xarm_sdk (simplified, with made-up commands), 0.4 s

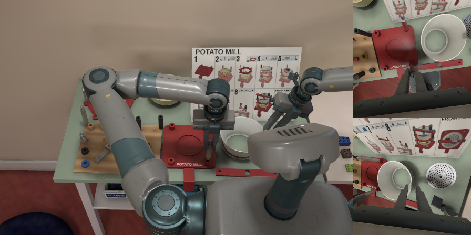R 528 -115 109, 0 31 -95, 1 -95 -31, 26. L 434 109 123, 0 0 -100, 1 -100 0, 16. Base. Camera -299 214 1131, 65 1 -76, 3 -100 1
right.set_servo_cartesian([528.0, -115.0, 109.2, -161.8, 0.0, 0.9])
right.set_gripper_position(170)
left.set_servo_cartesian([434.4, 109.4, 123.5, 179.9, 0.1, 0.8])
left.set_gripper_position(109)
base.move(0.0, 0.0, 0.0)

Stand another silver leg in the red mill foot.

right.set_servo_cartesian([528.0, -115.1, 109.2, -161.9, 0.0, 0.8])
left.set_servo_cartesian([435.0, 110.9, 121.7, 179.9, 0.1, 0.8])
left.set_gripper_position(56)
base.move(0.2, 0.0, 0.0)
